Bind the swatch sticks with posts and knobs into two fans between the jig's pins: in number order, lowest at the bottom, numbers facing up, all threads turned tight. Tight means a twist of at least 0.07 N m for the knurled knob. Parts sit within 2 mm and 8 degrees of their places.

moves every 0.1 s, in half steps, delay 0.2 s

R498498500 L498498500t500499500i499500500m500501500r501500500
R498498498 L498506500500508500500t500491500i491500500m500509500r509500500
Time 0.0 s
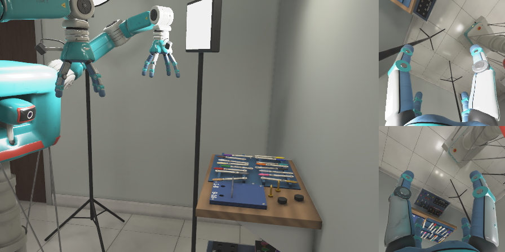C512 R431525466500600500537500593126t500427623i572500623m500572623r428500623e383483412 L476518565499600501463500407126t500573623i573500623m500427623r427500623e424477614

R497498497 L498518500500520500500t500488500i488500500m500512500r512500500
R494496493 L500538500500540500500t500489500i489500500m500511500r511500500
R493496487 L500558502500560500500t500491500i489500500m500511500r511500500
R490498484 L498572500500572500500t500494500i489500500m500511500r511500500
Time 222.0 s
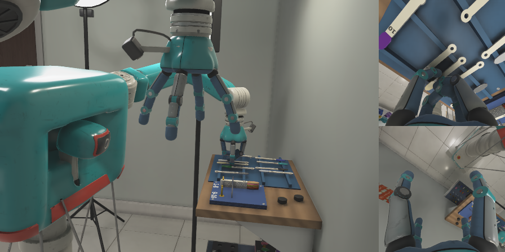C512 R504525371499600500529500596126t500427623i572500623m500572623r428500623e458485315 L540584504500600500599500486000t500488605i510500622m500516578r489500622e496511558

L498448498500504500500
L498452492500518500500
L500460482500536500500
L499476467500560500500
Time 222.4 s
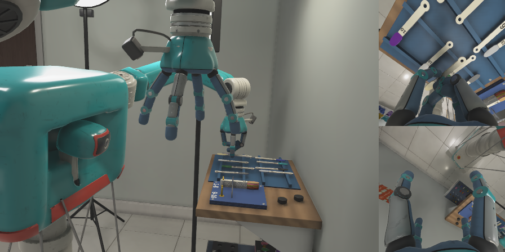C512 R504524371499600500529500596126t500427623i572500623m500572623r428500623e458485315 L540575503500600500598500480000t500488605i510500622m500516578r489500622e495509558

L499490457500582500500
L500498453502594500500
L500498451502596500500
L500496451500596500500e533506472
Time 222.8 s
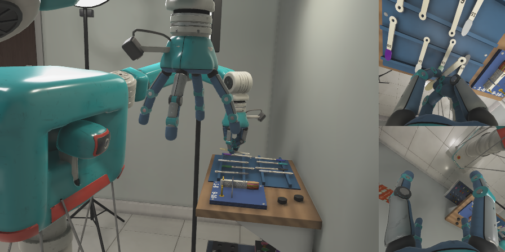C512 R504525371499600500529500596126t500427623i572500623m500572623r428500623e458485315 L541572495500600500573500431000t500488605i510500622m500516579r489500622e500510554

L500496451500596500500e532506470
L500498451500596500500e532506468
L500498451500596500500
L500498453500596500500
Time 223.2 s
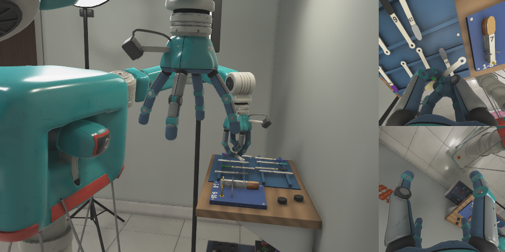C512 R504525371499600500529500596126t500427623i572500623m500572623r428500623e458485315 L541572484500600500510500400000t500488605i510500622m500516578r489500622e507512548

L498496453500596500500
L498498451500596500500
L500498451500596500500
L500496451500596500500
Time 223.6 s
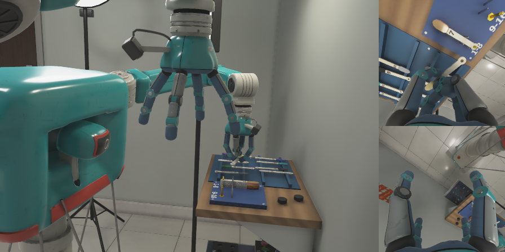C512 R504524371499600500529500596126t500427623i572500623m500572623r428500623e458485315 L541572473500600500442500419000t500488605i510500622m500516578r489500622e514514540

L500496451500596500500e526506460
L498498453500596500500e524502458
L498498455500590498500
L499498466500570498500
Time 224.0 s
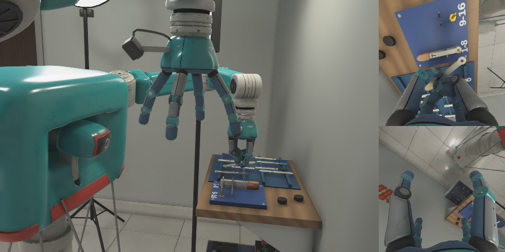C512 R504524371500600500529500596126t500427623i572500623m500572623r428500623e458485315 L541572463500600500403500477000t500488605i510500622m500516578r489500622e520516532

L499496478500548500500
L498498490500524500500
L497498497500508500500
hold
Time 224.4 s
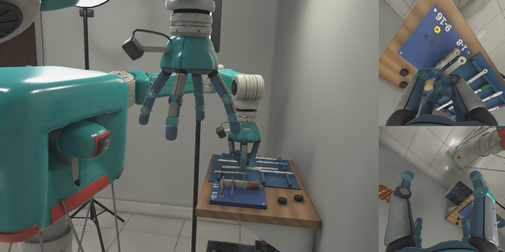C512 R504524371499600500529500596126t500427623i572500623m500572623r428500623e458485315 L541572457500600500401500515000t500488605i510500622m500516579r489500622e522517527

hold
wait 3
L498502500
L498510498
L495518497
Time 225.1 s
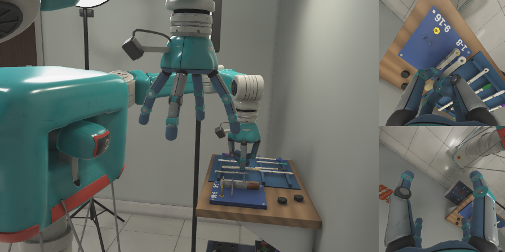C512 R504525371499600500529500596126t500427623i572500623m500572623r428500623e458485315 L541573457500600500401500516000t500488605i510500622m500516578r489500622e522517527

L496524499
L496522501
L498518500
L498514498
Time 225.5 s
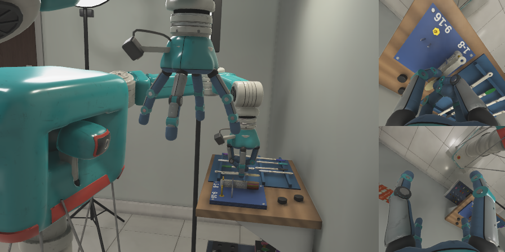C512 R504525371499600500529500596126t500427623i572500623m500572623r428500623e458485315 L540578457500600500401500516000t500488605i510500622m500516579r489500622e522520527

L498510500
L498504500
hold
hold
